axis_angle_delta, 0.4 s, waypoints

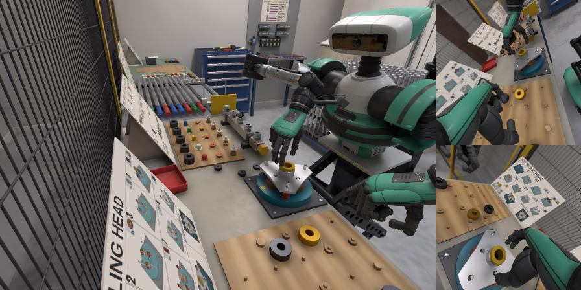R 416 100 119, 1 0 -100, 90 44 1, 62, tips 15 7 125, 24 85 126, 6 84 125, -10 40 66, -21 39 59. L 416 390 143, 0 0 -100, -50 86 0, 23, tips 16 -20 106, 17 -73 107, 6 -44 74, -10 -40 67, -22 -39 60. Base. Camera 805 591 480, -29 -83 -48, -95 32 1

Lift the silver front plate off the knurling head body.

right position: -0.2 1.1 -0.5; rotation: 0.94 -0.35 0.02 0.3; gripper: 6.2; thumb: 0.0 0.1 0.0; index: 0.0 -0.1 0.0; middle: 0.0 0.2 0.0; ring: 0.0 0.0 0.1; little: 0.0 0.0 0.1
left position: 0.0 0.0 0.0; gripper: 2.4; thumb: 0.0 0.0 0.0; index: 0.0 0.0 0.0; middle: 0.0 0.0 -0.1; ring: 0.0 0.0 0.0; little: 0.0 0.0 0.0
base: 0.0 0.0 0.0
